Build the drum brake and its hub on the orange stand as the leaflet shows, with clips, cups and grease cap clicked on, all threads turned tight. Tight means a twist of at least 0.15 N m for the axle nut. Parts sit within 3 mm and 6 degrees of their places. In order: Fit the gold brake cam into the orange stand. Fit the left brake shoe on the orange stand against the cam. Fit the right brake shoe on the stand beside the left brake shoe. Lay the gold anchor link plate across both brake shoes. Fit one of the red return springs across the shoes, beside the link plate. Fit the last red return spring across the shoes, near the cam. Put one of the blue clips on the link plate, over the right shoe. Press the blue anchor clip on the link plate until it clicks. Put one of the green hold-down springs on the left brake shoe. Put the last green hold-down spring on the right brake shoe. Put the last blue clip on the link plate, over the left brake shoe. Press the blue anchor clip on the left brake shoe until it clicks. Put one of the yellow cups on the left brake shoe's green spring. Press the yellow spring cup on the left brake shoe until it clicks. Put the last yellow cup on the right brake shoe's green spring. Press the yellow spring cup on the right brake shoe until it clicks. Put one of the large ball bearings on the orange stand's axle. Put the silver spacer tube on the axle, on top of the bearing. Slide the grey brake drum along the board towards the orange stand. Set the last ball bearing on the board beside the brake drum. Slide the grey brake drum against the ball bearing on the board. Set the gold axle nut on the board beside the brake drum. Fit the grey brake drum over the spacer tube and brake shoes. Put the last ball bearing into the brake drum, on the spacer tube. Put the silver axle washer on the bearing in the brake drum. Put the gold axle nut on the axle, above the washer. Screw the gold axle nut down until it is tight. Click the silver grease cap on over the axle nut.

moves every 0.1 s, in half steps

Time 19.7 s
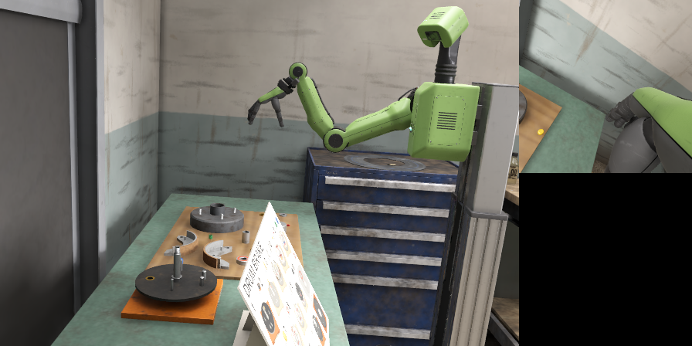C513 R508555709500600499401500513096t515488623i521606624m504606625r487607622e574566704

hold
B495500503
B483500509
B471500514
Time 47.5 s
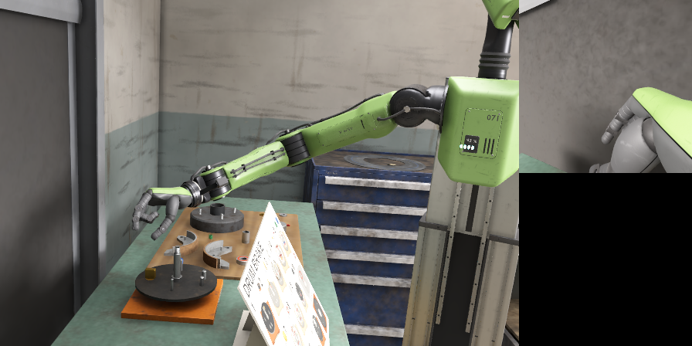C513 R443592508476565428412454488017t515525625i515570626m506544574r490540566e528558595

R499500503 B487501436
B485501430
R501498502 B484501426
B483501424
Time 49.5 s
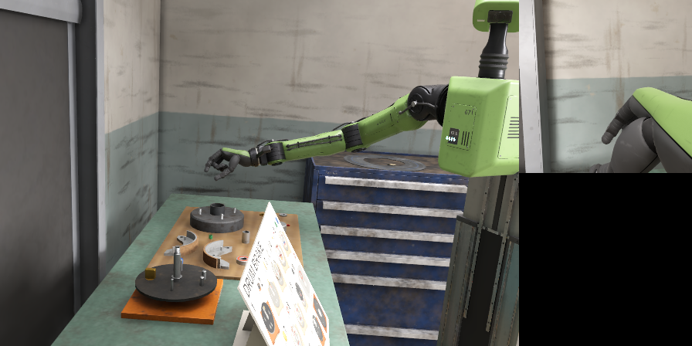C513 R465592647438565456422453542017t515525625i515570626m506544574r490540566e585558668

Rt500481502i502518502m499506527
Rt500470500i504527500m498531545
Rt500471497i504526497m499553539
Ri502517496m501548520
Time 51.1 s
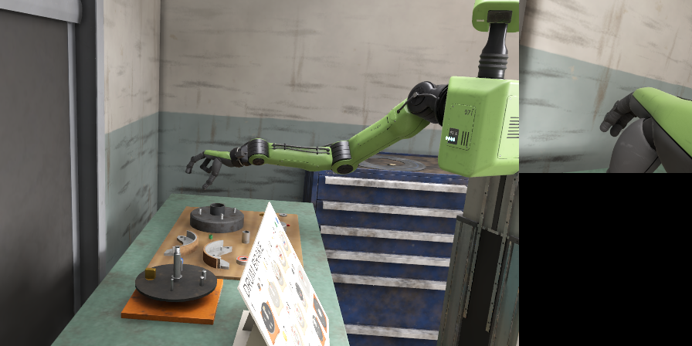C513 R453596639445583494427455553065t515503624i524582625m507585625r490540566e573572647

R481504387520500451500t500510500i500488500m500488500
R495500379514490454500t500512500i500488500m500488500
R505502377511482457500t500512500i500489500m500488500
R510506378508474460500t500510500i500495500m500493500
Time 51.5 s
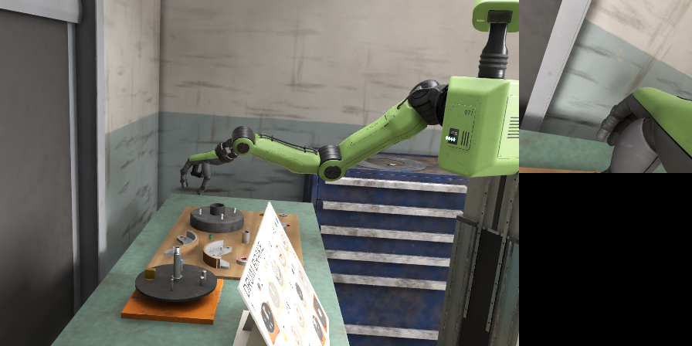C513 R453597614476597499411478541037t515517624i524567625m506570625r490540566e559573622

R515518380508470465500t500510500i500497500m500495500
R521534389507470469500t501500500m500499500
R522562409506472476500t501504499i499496499m500496499r500500499
R521584434504478483500t500503500i500499500m500498500r500500501
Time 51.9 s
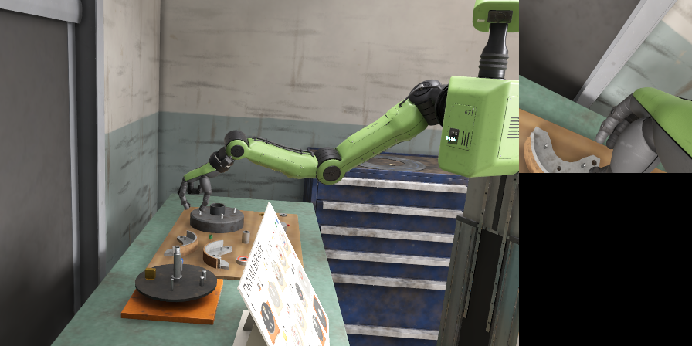C513 R458605594495600501403495522030t515522624i524565625m506567625r490540566e555572606

R520584464500488489500t500505500i500501500
R516566485499496496500t499504500r500500501
R507538497500498500500t500505499i500498499m500498499r500500499
Rt500501500i500500501m499500500
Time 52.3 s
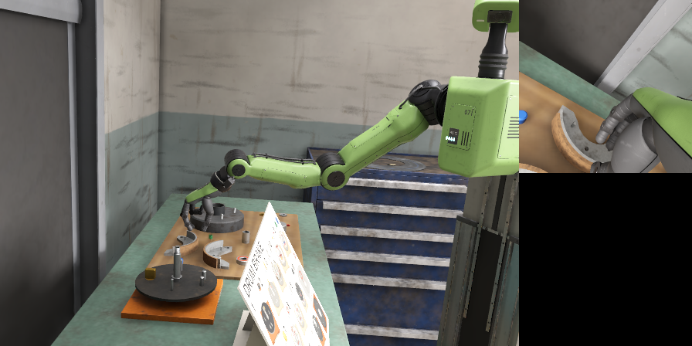C513 R461619589500600502401499516021t515528624i524565625m506565625r490540566e557575603

Rt500503500i500498500m500498500
Rt500499500i500501500m500501500
Rt500499500m500501500r500500501
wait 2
R498500501
hold
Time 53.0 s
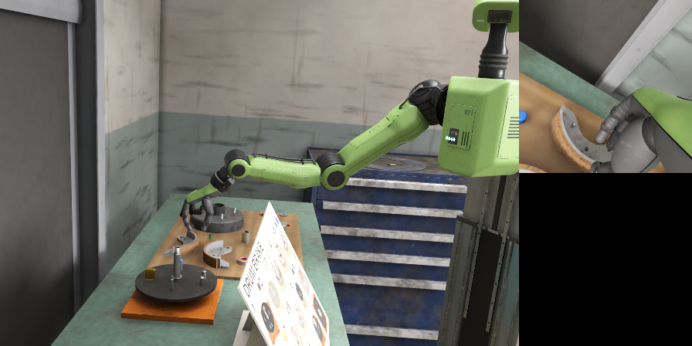C513 R461619589500600502401499516023t515528624i524566625m506566625r490540566e557575603

hold
hold
R500526496498498501500
R501550491
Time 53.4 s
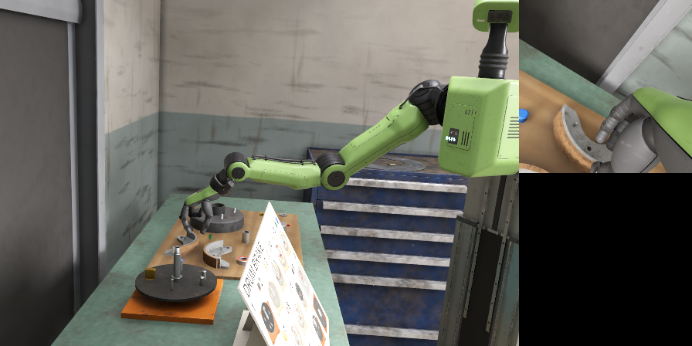C513 R461623589499600501401499515023t515528624i524566625m506566625r490540566e557575603

R502550493497498499500
R499532498
R500516500
hold
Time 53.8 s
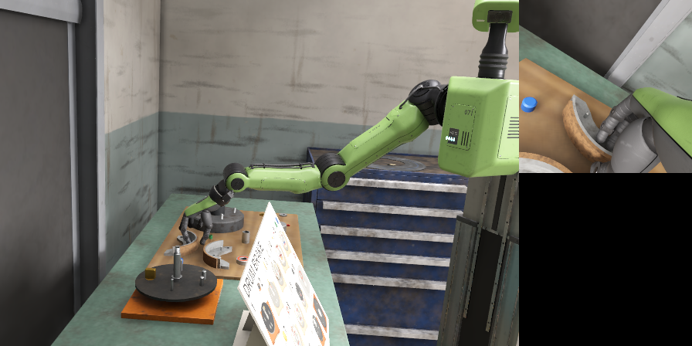C513 R461629588500600500401500515023t515528624i524566625m506566625r490540566e557575602

hold
Rt500503500i500497500m500496500
Rt500504500i500496500
Ri500496500m500496500
Rt500503500i500496500m500496500
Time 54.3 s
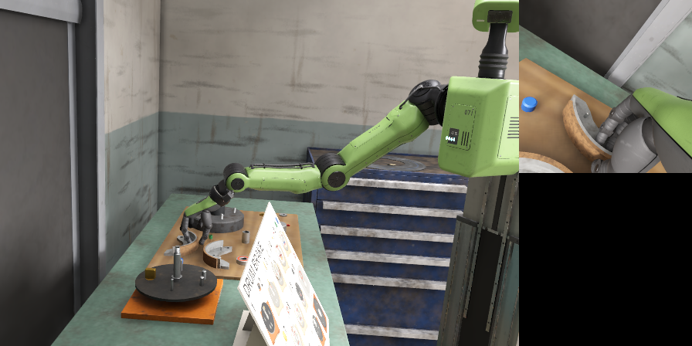C513 R461629588500600500401500515016t515531624i524562625m506562625r490540566e557575602

Rt500503500i500496500m500496500
Rt500503500i500496500m500495500
Rt500503500i500496500m501500500
Rt500503500m500501500
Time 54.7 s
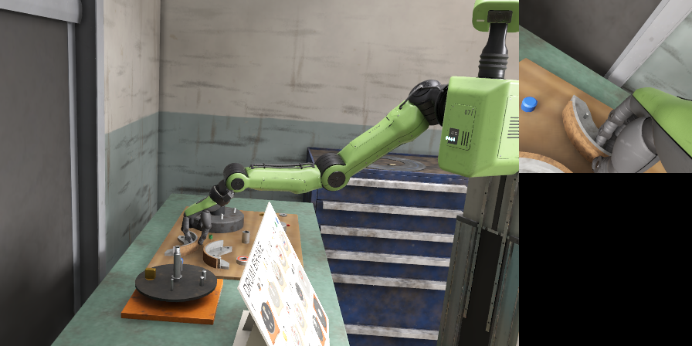C513 R461629588500600500401500515009t515534624i524558625m506558625r490540566e557575602

Rt500503499m500497499
Rt501514495i498493497m499491497r500500497
Rt502524490i497488495m499487494
Rr500500497
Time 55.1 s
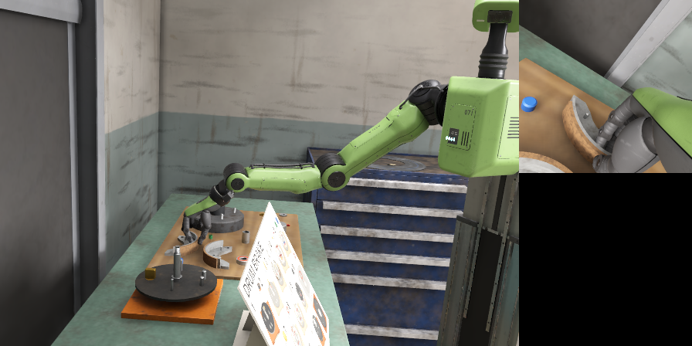C513 R461629588500600500401500515005t515536623i523556625m506556625r490540564e557575602

Rt503522491r500500497
Rt503521492m500490495r500500497
Rt502520492r500500497
R499496498t502518493i499491496m499491496r500500497
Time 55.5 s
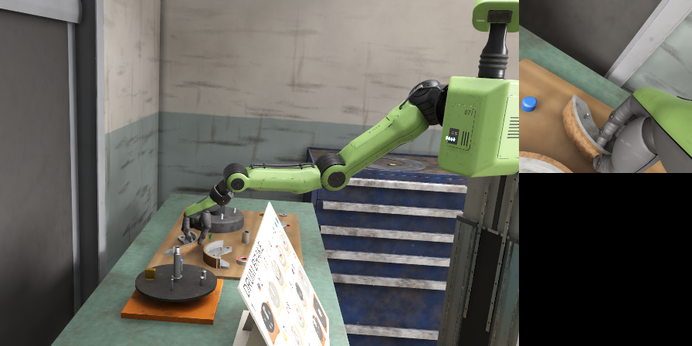C513 R461629588500600500401500515005t515536624i523556625m507556625r490540560e557575602

R499480498t502517494i499491497
R496456501502502499500t502516494i499492497m499492496r500501497
R492426512501506497500m500492496
R487402527503512497500t501514495
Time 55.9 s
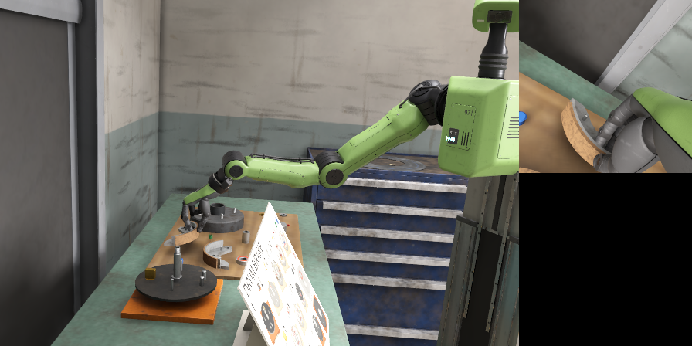C513 R459618590501600501402501518005t515537623i524557625m506557625r490541557e556574603

R489400554503518492500r500501499
R497410579504524488500r500502499
R505426599504530483500
R513440609503532481500
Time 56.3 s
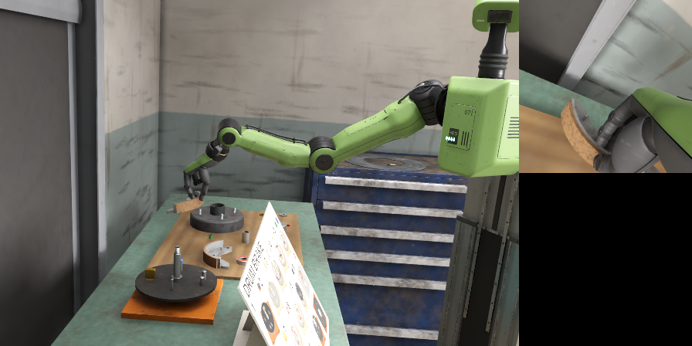C513 R459600608511599502407510537005t515537623i524556625m506557625r490543556e550564609

R521454614503534481500
R527460618502536482500
R535466617501538480500
R544470616499538481500
